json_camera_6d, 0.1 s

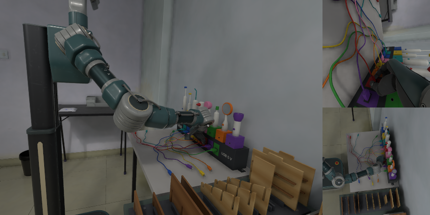R 219 178 817, 52 73 43, -48 -17 86, 1, tips 20 36 123, 15 60 126, 7 45 63, -10 43 56, -22 42 51. Base. Camera 355, 6 -98 -17
{"arm": {"position": [0.219, 0.178, 0.817], "rotation": [-0.707, 0.657, -0.262, -0.476, -0.168, 0.863], "gripper": 0.001, "thumb": [0.020, 0.036, 0.123], "index": [0.015, 0.060, 0.126], "middle": [0.007, 0.045, 0.063], "ring": [-0.010, 0.043, 0.056], "little": [-0.022, 0.042, 0.051]}, "base": [0.000, 0.000, 0.000]}

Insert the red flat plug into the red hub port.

{"arm": {"position": [0.225, 0.176, 0.818], "rotation": [-0.701, 0.668, -0.250, -0.467, -0.166, 0.869], "gripper": 0.000, "thumb": [0.019, 0.049, 0.118], "index": [0.018, 0.043, 0.120], "middle": [0.007, 0.044, 0.063], "ring": [-0.010, 0.043, 0.056], "little": [-0.022, 0.041, 0.052]}, "base": [0.000, 0.000, 0.000]}
